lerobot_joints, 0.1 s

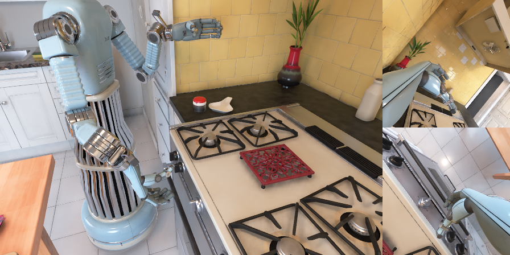R joints 18 22 49 83 37 -99 97, 476 -456 905, 75 65 -16, -3 -20 -98, 76, tips 17 43 128, 25 136 127, 7 136 127, -11 136 123, -28 139 106. L joints 29 9 -22 131 -13 -61 101, 543 -10 1274, 49 -87 -12, -86 -46 -21, 86, tips 16 -38 127, 25 -140 127, 6 -140 127, -11 -141 123, -27 -144 106. Torso joints 483. Camera 619 -966 1428, -12 84 -53, 99 14 0
{"right_j1.pos": 17.7, "right_j2.pos": 22.3, "right_j3.pos": 49.2, "right_j4.pos": 82.6, "right_j5.pos": 36.5, "right_j6.pos": -99.2, "right_j7.pos": 97.4, "right_grip.pos": 70, "right_thumb_x.pos": 16.7, "right_thumb_y.pos": 43.2, "right_thumb_z.pos": 127.6, "right_index_x.pos": 25.2, "right_index_y.pos": 135.6, "right_index_z.pos": 127.0, "right_middle_x.pos": 6.8, "right_middle_y.pos": 135.5, "right_middle_z.pos": 127.2, "right_ring_x.pos": -11.1, "right_ring_y.pos": 136.3, "right_ring_z.pos": 122.6, "right_little_x.pos": -28.0, "right_little_y.pos": 139.1, "right_little_z.pos": 106.4, "left_j1.pos": 28.5, "left_j2.pos": 9.2, "left_j3.pos": -21.6, "left_j4.pos": 131.5, "left_j5.pos": -13.4, "left_j6.pos": -61.5, "left_j7.pos": 101.2, "left_grip.pos": 79, "left_thumb_x.pos": 16.1, "left_thumb_y.pos": -37.9, "left_thumb_z.pos": 127.1, "left_index_x.pos": 25.0, "left_index_y.pos": -139.8, "left_index_z.pos": 127.3, "left_middle_x.pos": 6.3, "left_middle_y.pos": -140.0, "left_middle_z.pos": 127.3, "left_ring_x.pos": -11.2, "left_ring_y.pos": -140.7, "left_ring_z.pos": 122.9, "left_little_x.pos": -27.4, "left_little_y.pos": -143.7, "left_little_z.pos": 105.9, "t1.pos": 482.7}

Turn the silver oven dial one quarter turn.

{"right_j1.pos": 21.1, "right_j2.pos": 24.8, "right_j3.pos": 51.2, "right_j4.pos": 72.0, "right_j5.pos": 34.8, "right_j6.pos": -95.8, "right_j7.pos": 100.6, "right_grip.pos": 70, "right_thumb_x.pos": 16.6, "right_thumb_y.pos": 42.8, "right_thumb_z.pos": 127.4, "right_index_x.pos": 24.5, "right_index_y.pos": 135.7, "right_index_z.pos": 126.8, "right_middle_x.pos": 6.8, "right_middle_y.pos": 136.1, "right_middle_z.pos": 126.9, "right_ring_x.pos": -11.0, "right_ring_y.pos": 136.5, "right_ring_z.pos": 122.6, "right_little_x.pos": -28.0, "right_little_y.pos": 139.1, "right_little_z.pos": 106.4, "left_j1.pos": 28.5, "left_j2.pos": 9.2, "left_j3.pos": -21.6, "left_j4.pos": 131.4, "left_j5.pos": -13.4, "left_j6.pos": -61.4, "left_j7.pos": 101.2, "left_grip.pos": 79, "left_thumb_x.pos": 16.4, "left_thumb_y.pos": -37.8, "left_thumb_z.pos": 127.3, "left_index_x.pos": 25.0, "left_index_y.pos": -139.9, "left_index_z.pos": 127.2, "left_middle_x.pos": 6.3, "left_middle_y.pos": -140.7, "left_middle_z.pos": 127.4, "left_ring_x.pos": -11.1, "left_ring_y.pos": -140.5, "left_ring_z.pos": 122.5, "left_little_x.pos": -27.4, "left_little_y.pos": -143.9, "left_little_z.pos": 105.8, "t1.pos": 482.7}
